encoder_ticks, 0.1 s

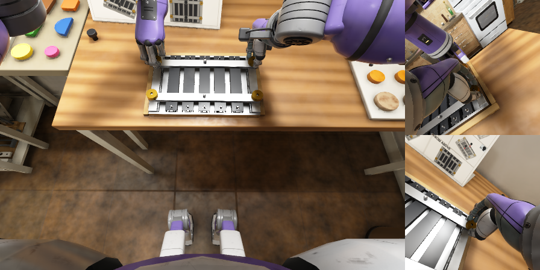R joints 106 49 -101 119 41 -70 83, 501 -137 48, 0 0 -100, 100 -1 0, 18, tips 8 30 123, 24 61 124, 7 63 126, -10 43 56. L joints 109 14 -104 51 115 -108 -149, 505 126 50, 0 0 -100, 99 -11 0, 17, tips 19 -31 124, 25 -62 125, 5 -63 125, -10 -43 56. Torso joints 455. Base. Head 0 69. Camera 132 0 434, 36 0 -93, 0 -100 0
3259,2605,899,3402,2511,1251,2996,18,8,30,123,24,61,124,7,63,126,-10,43,56,3290,2213,865,2629,3358,818,352,17,19,-31,124,25,-62,125,5,-63,125,-10,-43,56,455,0,0,2048,2047,2831

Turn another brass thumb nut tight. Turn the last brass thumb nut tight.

3238,2549,925,3390,2508,1098,3167,3,21,60,112,22,50,121,6,46,118,-10,42,56,3289,2212,863,2633,3355,819,349,2,7,-58,112,22,-51,121,6,-49,119,-10,-42,56,455,0,0,2048,2047,2830
